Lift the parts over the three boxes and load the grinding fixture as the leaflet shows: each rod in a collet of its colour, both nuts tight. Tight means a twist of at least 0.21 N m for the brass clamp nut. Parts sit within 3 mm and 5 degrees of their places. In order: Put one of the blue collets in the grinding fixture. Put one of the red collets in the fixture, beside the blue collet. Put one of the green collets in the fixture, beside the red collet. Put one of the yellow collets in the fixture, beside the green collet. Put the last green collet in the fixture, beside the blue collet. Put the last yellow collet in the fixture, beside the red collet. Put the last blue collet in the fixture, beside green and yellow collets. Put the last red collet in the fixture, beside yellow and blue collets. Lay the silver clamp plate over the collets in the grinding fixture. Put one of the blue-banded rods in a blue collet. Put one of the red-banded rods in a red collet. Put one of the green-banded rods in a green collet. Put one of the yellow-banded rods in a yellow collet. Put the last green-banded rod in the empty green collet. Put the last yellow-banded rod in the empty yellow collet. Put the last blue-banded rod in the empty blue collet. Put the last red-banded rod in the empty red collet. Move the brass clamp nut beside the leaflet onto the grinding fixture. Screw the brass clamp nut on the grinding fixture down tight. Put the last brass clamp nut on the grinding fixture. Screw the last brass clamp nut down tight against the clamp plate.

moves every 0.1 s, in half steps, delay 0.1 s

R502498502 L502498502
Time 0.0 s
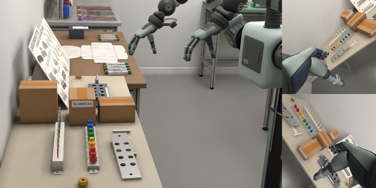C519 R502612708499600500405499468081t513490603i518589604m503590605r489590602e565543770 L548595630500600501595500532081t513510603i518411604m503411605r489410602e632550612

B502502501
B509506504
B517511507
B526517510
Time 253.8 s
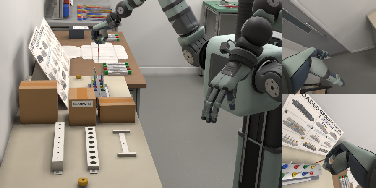C519 R454616756488599506413486547000t514531590i516544592m505536559r492534553e515540691 L544594505500600501572500569081t513510603i518411604m503411605r489410602e624558534

R511530580
R510560564500506500500
R507582538
R503588512
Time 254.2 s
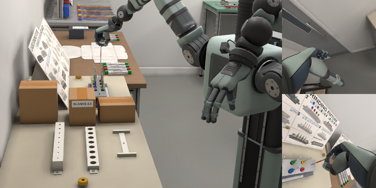C519 R455625772488599507417486554000t514531590i516544592m505536559r492534553e512546704 L544594505500600501572500569081t513510603i518411604m503411605r489410602e624558534

R504574499
R503550497
R504524499
R504506501
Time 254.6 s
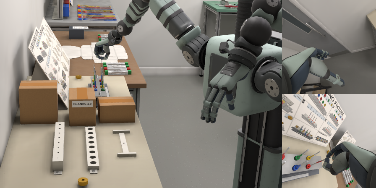C519 R455638772488599507417486554000t514531590i516544592m505536559r492534553e507552709 L543594505500600501572500569081t513510603i518411604m503411605r489410602e624558534

hold
R502498499
hold
hold
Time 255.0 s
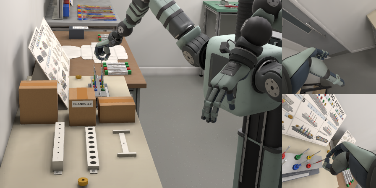C519 R455639772488599507417486554000t514531590i516544592m505536559r492534553e506553710 L544594505500600501572500569081t513510603i518411604m503411605r489410602e624558534

R501498498
R503498497
hold
hold
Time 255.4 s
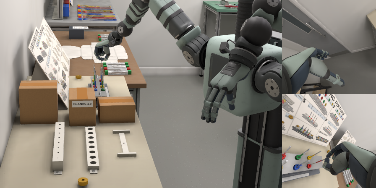C519 R455639772488599507417486554000t514531590i516544592m505536559r492534553e506553709 L543594505500600501572500569081t513510603i518411604m503411605r489410602e624558534

hold
R502502501
R501504504
R501506504
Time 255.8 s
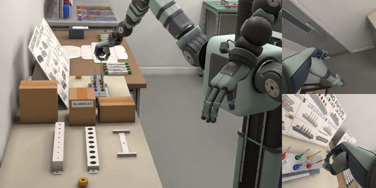C519 R455640772488599507417486554000t514531590i516544592m505536559r492534553e506553710 L543594505500600501572500569081t513510603i518411604m503411605r489410602e624558534

R502506501
hold
hold
hold
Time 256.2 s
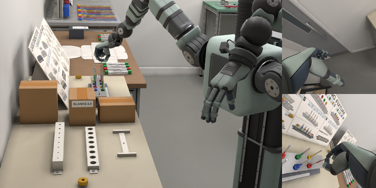C519 R455641772488599507417486554000t514531590i516544592m505536559r492534553e506553710 L543594505500600501572500569081t513510603i518411604m503411605r489410602e624558534

hold
R502504501
R502508501
R502508501
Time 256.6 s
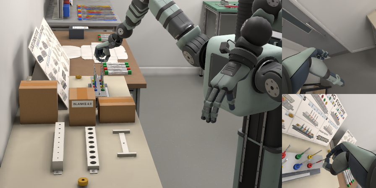C519 R455642772488599507417486554000t514531590i516544592m505536559r492534553e506554710 L543594505500600501572500569081t513510603i518411604m503411605r489410602e624558534

R502506499
R504504499
hold
R502498501
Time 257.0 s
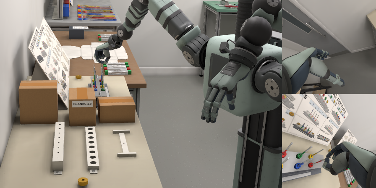C519 R456643772488599507417486554000t514531590i516544592m505536559r492534553e505554711 L543594505500600501572500569081t513510603i518411604m503411605r489410602e624558534

hold
R502500499
R502510499
R502520499
R502524499
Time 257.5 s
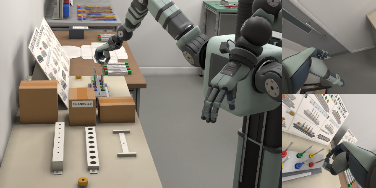C519 R455645772488599507417486554000t514531590i516544592m505536559r492534553e505555711 L543594505500600501572500569081t513510603i518411604m503411605r489410602e624558534

R501522498
R502512499
hold
hold
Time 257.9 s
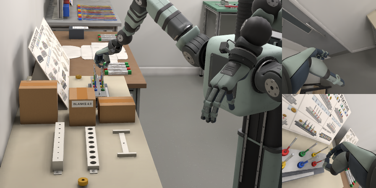C519 R455649772488599507417486554000t514531590i516544592m505536559r492534553e504557713 L543594506500600501572500569081t513510603i518411604m503411605r489410602e624558534

hold
R502500499i500499500
Rt500501500i500499500
Rt500499500i500501500
hold
Rt500498500i500502500
Rt500498500i500502500
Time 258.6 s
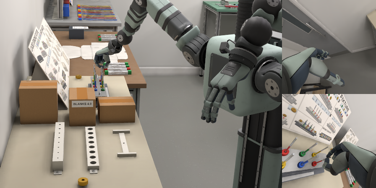C519 R455649772488599507417486554000t514530590i516544592m505536559r492534553e504557713 L543594505500600501572500569081t513510603i518411604m503411605r489410602e624558534

Rt500495500i499505500
Rt500495500i499508500m500500501r500500501
Rm500500502r500500502
Rt500499501
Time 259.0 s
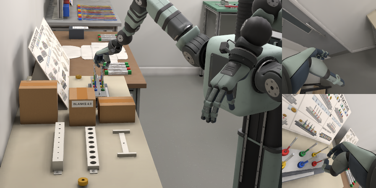C519 R455649772488599507417486554004t514526590i515549592m505536560r492534553e504557713 L543594505500600501572500569081t513510603i518411604m503411605r489410602e624558534

Rm500500502
hold
hold
hold
R502490499
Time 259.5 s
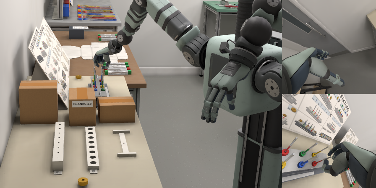C519 R455649772488599507417486554007t514525591i515553592m505536562r492534555e504557713 L543594505500600501572500569081t513510603i518411604m503411605r489410602e624558534

R502476499t501501499
R502462499
R502454499
R502456499
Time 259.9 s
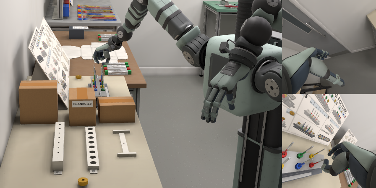C519 R455643772488599507417486554007t515526590i515553592m505536562r492534555e505555711 L543594506500600501572500569081t513510603i518411604m503411605r489410602e624558534

R502462501
R502474501
hold
hold
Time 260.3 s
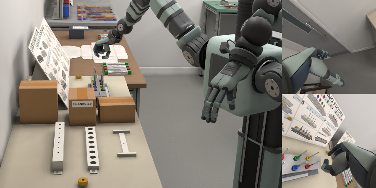C519 R455637772488599507417486554006t515526590i515553592m505536562r492534555e507552709 L543594505500600501572500569081t513510603i518411604m503411605r489410602e624558534

hold
R502498499
hold
Rt500497504i499504505m500500504
Rt500488511i498515511m499503517
Rt499475514i500526512m498520535
Rt501471510i505527508m498547538
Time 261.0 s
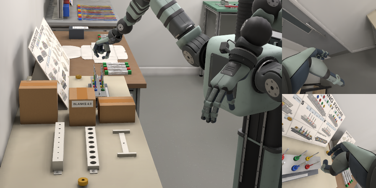C519 R455637772488599507417486554009t515524592i514556595m505536564r492534555e507551709 L543594505500600501572500569081t513510603i518411604m503411605r489410602e624558534

Rt499476503i504519502m500546525
Rt498487499i505509499m502535508
Rt498494498i503504499m502516500
hold
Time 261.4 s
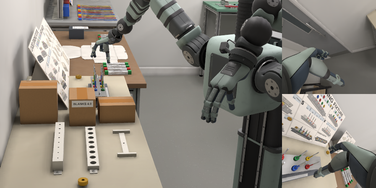C519 R455637772488599507417486554080t514492604i518587605m504583606r492534555e507551709 L543594505500600501572500569081t513510603i518411604m503411605r489410602e624558534

B500499500
B498492500
B496480500
B493466500
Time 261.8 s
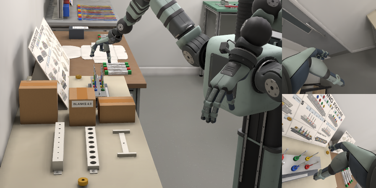C519 R455636772488599507417486554081t513490603i520589604m505589605r492534555e507551710 L543594506500600501572500569081t513510603i518411604m503411605r489410602e623558535

B490455500
B488448500
B488446500
B489448499
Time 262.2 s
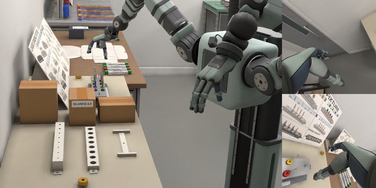C519 R449637791488599507417486554081t513490603i520589604m505589605r492534555e501552728 L537594524500600501572500569081t513510603i518411604m503411605r489410602e618558552

B491456500
B493467500
B496480500
hold
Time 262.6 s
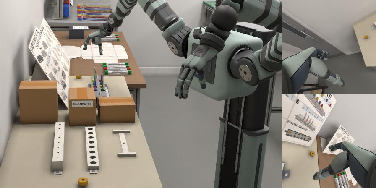C519 R443637810488599507417487554081t513490603i520589604m505589605r492534555e495551745 L531594543500600500573500569081t513510603i518411604m503411605r489410602e611558571

hold
hold
hold
hold
